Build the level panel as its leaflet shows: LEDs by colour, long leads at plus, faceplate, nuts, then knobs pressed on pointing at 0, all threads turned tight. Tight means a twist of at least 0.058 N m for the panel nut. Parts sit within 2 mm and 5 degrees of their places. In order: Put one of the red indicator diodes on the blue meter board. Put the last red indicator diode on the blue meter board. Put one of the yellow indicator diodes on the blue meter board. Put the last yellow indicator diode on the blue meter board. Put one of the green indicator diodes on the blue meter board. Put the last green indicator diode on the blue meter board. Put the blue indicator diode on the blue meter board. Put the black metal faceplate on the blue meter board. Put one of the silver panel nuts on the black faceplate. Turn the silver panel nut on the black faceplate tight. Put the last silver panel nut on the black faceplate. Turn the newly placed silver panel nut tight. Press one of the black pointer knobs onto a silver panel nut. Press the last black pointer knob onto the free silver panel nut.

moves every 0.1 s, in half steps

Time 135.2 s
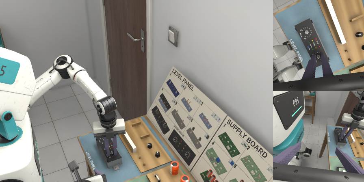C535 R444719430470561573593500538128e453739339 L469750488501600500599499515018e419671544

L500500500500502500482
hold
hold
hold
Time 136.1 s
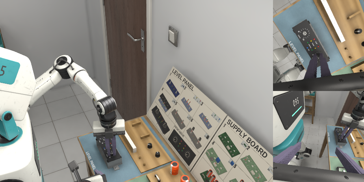C535 R444719430470561573593500538128e453739339 L469750488501600500600499499011e419672544

L500500500500612500500
L500500500500614500500
L500500500500614500500
L500500500500616500500
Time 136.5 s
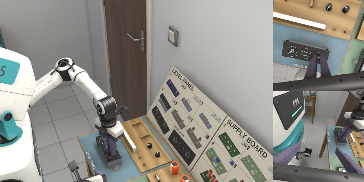C535 R444719430470561573593500538128e453739339 L469750488500600500565499424011e420676546

L500500500500616500500
L500500500500616500500e504508499
L500500500500616500500
L500500500500616500500
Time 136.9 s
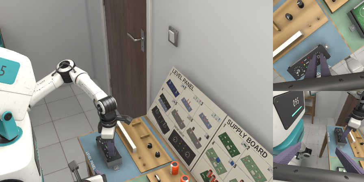C535 R444719430470561573593500538128e453739339 L469750488500600499494499400011e420679546

L500500500500616500500
L500500500500614500500
L500500500500614500500
L500500500500616500500
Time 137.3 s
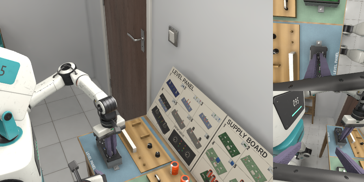C535 R444719430470561573593500538128e453739339 L469750488500600500414500449011e421683547

L500500500500616500500e503504497
L500500500500616500500
L500500500500616500500
L500500500500616500500
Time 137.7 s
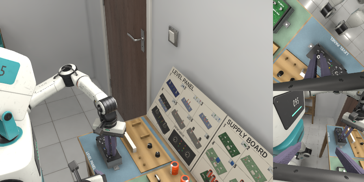C535 R444719430470561573593500538128e453739339 L469750488500600500406500534011e421685547

L500500500500616500500
L500500500500616500500
L500500500500616500500
L499500498500616500500
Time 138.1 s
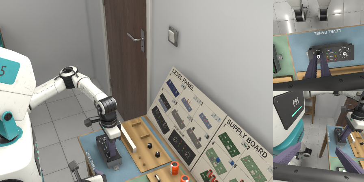C535 R444719430470561573593500538128e453739339 L469750488500600500465500594011e422687547

L499500498500616500500e500502500
L500500500500606500500
L500500500500566500500
L500500500500524500500
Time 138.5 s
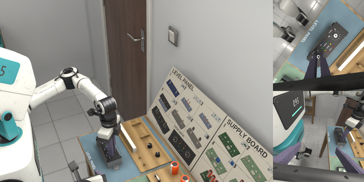C535 R444719430470561573593500538128e453739339 L469750488500600500533500594011e422688547

hold
hold
L500500500500500500510
L500500500500500500507
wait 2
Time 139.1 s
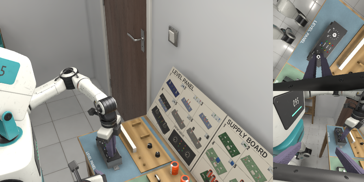C535 R444719430470561573593500538128e453739339 L469750488500600500537500593014e422688547

hold
hold
L500500500500492500500
L500500500500452500500
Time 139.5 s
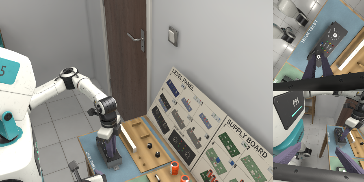C535 R444719430470561573593500538128e453739339 L469750488500600500531500595018e422688547

L500500500500408500500
L500500500500388500500
L500500500500386500500
L500500500500384500500e499486498
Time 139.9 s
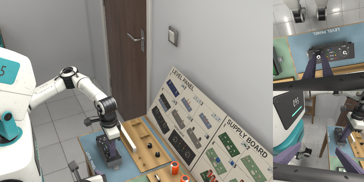C535 R444719430470561573593500538128e453739339 L469750488500600500460500592018e422687547

L500500500500384500500
L500500500500384500500
L500500500500384500500
L500500500500384500500
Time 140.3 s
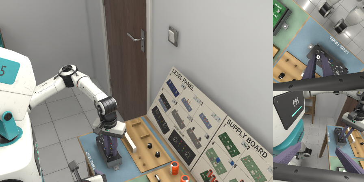C535 R444719430470561573593500538128e453739339 L469750488500600501404499528018e422685546

L500500500500384500500e496484501
L500500500499384498500
L500500500499384498500
L500500500500386500500
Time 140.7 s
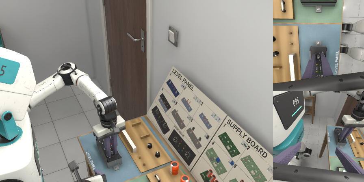C535 R444719430470561573593500538128e453739339 L469750488500600500423500436018e421682547

L500500500500386500500
L500500500500384500500e496482498
L500498500500384500500
L500498500500384500500
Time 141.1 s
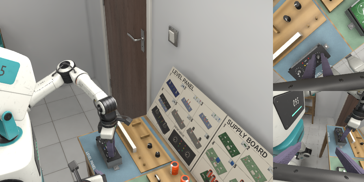C535 R444719430470561573593500538128e453739339 L469750488500600500499500400018e420679546

L500500500500384500500
L500500500500384500500
L500500500500386500500e496480495
L500500500500386500500
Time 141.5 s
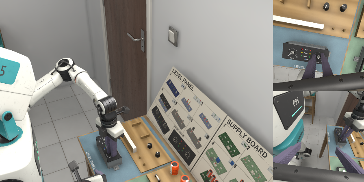C535 R444719430470561573593500538128e453739339 L469750488500600500576500435018e420676545

L500500500500384500500
L500500500500384500500
L500500500500392500500
L500500500500432500500
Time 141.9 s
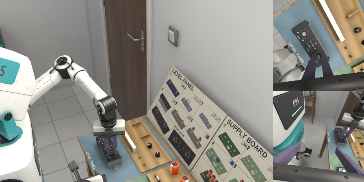C535 R444719430470561573593500538128e453739339 L469750488500600500599500510018e419672544

hold
hold
hold
L500500500500500500482
hold
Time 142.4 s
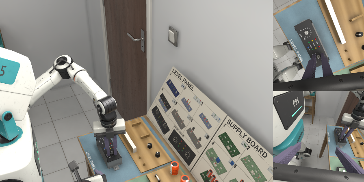C535 R444719430470561573593500538128e453739339 L469750488500600500599500514018e419672544

hold
hold
hold
hold
L500500500500526500500
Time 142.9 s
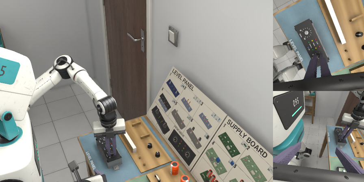C535 R444719430470561573593500538128e453739339 L469750488500600500599500512011e419672544

L500500500500572500500
L500500500500602500500e503512503
L500500500500612500500
L500500500500614500500
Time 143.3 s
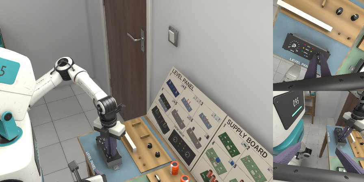C535 R444719430470561573593500538128e453739339 L469750488500600500586500450011e419674545

L500500500500614500500
L500500500500614500500
L500500500500614500500
L500500500500612500500e503508500
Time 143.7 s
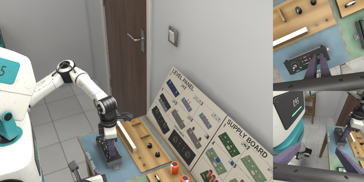C535 R444719430470561573593500538128e453739339 L469750488500600499508500400011e420679546

L500500500500612500500
L500500500500614500500
L500500500500614500500
L500500500500614500500
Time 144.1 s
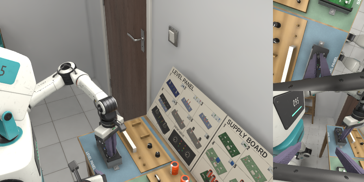C535 R444719430470561573593500538128e453739339 L469750488500600500430500429011e421681546

L500500500500614500500
L500500500500614500500
L500500500500614500500e500508503
L500500500500614500500
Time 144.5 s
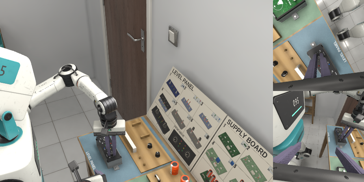C535 R444719430470561573593500538128e453739339 L469750488500600500400500507011e421684546

L500500500500614500500
L500500500500614500500
L500500500500612500500
L500500500500612500500e500502500
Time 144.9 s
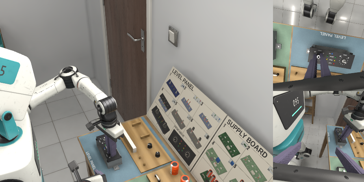C535 R444719430470561573593500538128e453739339 L469750488500600500431500573011e422687547

L500500500500614500500
L500500500500616500500
L500500500500614500500
L500500500500600500500
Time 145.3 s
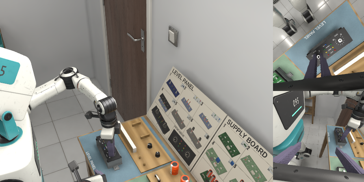C535 R444719430470561573593500538128e453739339 L469750488500600500519500598011e422688547

L500500500500574500500
L500500500500544500500
L500500500500520500500
hold
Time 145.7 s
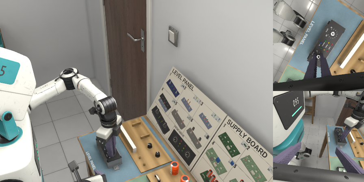C535 R444719430470561573593500538128e453739339 L469750488500600500545500589012e422689547

hold
L500500500500502500510
L500500500500502500507
hold
hold
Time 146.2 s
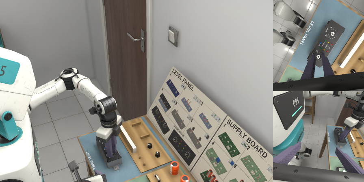C535 R444719430470561573593500538128e453739339 L469750488500600500545500589022e422689547

L500498500
L500488500
L500474500500496500515
L502468499501482502500
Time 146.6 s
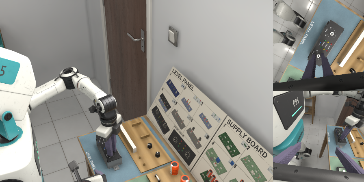C535 R444719430470561573593500538128e453739339 L469747488500600500544500590019e422688547

L504468499502466506500
L514476504502452509500
L522486508502444509500
L526494510502440509500e513486479
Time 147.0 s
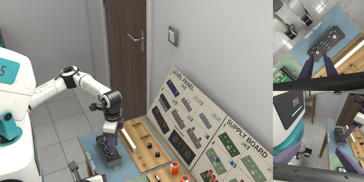C535 R444719430470561573593500538128e453739339 L471742489496600501518500598034e424685543

L530498509500436510500
L532500510498430510500
L532502510498426510500
L533502509495424509500
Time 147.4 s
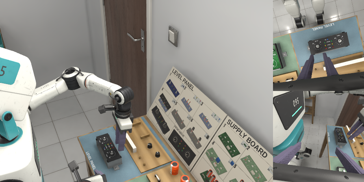C535 R444719430470561573593500538128e453739339 L478742491487599495461500592034e427684539

L536502509494422508500
L536502512492418509500
L536502512491416508500
L536502512488416505500
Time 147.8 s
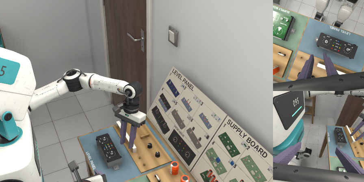C535 R444719430470561573593500538128e453739339 L486742493488597481415499553034e427686539

L537500513488416502500
L538500515488414502500e476498530
L540502516487414500500
L539500519487414497500
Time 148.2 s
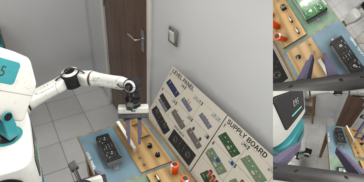C535 R444719430470561573593500538128e453739339 L494742497503595469400500491034e423687545

L538502521486414496500
L538500521488416495500
L537502519489416493500
L535502520491418489500
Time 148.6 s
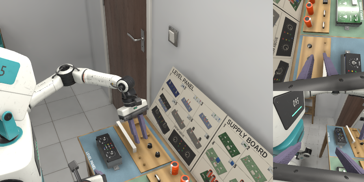C535 R444719430470561573593500538128e453739339 L503743501527592470426500433034e416687552

L532504523494420489500
L532504523494424489500
L531508521494428489500
L528514521497430490500
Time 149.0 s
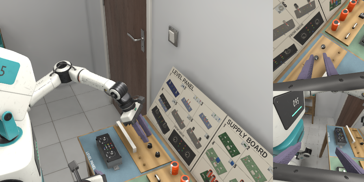C535 R444719430470561573593500538128e453739339 L510744506547588488474500403034e414684554

L524520516500434490500
L516526513500438490500e525486471
L509528511501444492500e527492470
L502526506502456493500
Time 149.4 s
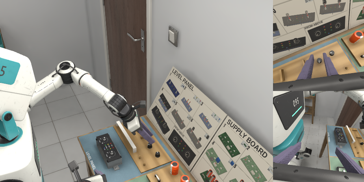C535 R444719430470561573593500538128e453739339 L513749509553584511520500402034e419681548

L500526503501470494500
L498516501500484497500
hold
hold
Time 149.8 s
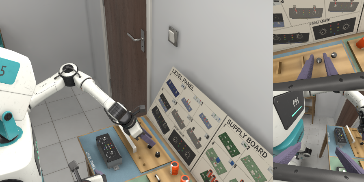C535 R444719430470561573593500538128e453739339 L513753509553583519534500406034e422683545

hold
L500514500
L500524500
L500526500
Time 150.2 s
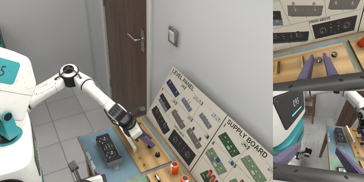C535 R444719430470561573593500538128e453739339 L513755509553583519534500406034e422684545

L500516500
L500508500
hold
L498502501
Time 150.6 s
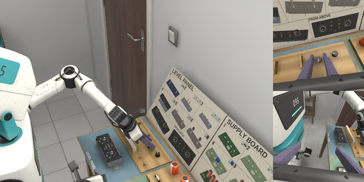C535 R444719430470561573593500538128e453739339 L513758509553583519534500406034e423685545

L498502501500500500466
L500500500
hold
hold
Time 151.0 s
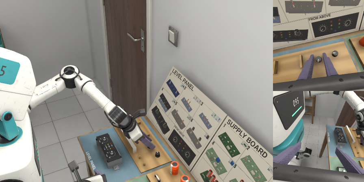C535 R444719430470561573593500538128e453739339 L513758509553583519534500406032e423685545

hold
hold
L500498500
L500488500
L500472500
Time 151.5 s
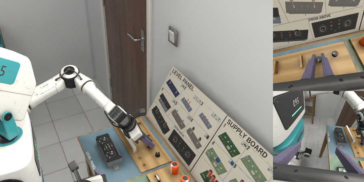C535 R444719430470561573593500538128e453739339 L513757509553583519534500406020e423685545

L498444501500504500500
L492424499500510500500
L463426499498514501500e462458526
L433444501500516500500
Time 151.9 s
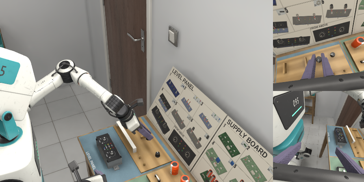C535 R444719430470561573593500538128e453739339 L510743509554583515528500404020e417678549

L412470503500518500500
L400492502500520503500
L395502502500520503500
L395502502501520502500
